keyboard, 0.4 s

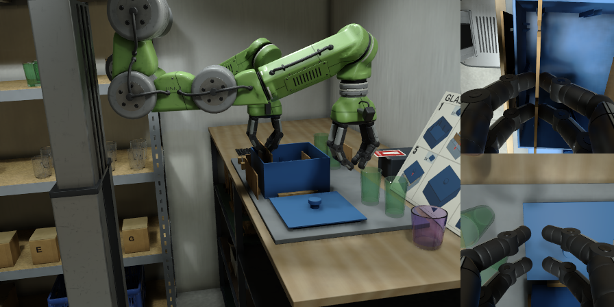R 260 299 969, 1 100 0, -99 1 -16, 10, tips 18 -13 147, 18 13 146, -18 12 146, -18 -13 147. L 81 323 1217, -2 100 0, 99 2 15, 0, tips 18 7 146, 18 -8 146, -18 -8 147, -18 7 147. Base. Camera 452, -1 26 96, 100 5 0

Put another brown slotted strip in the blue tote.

R> x1 L> d3 f22 k2 j16 middle 0 -1 0 ring 0 1 0
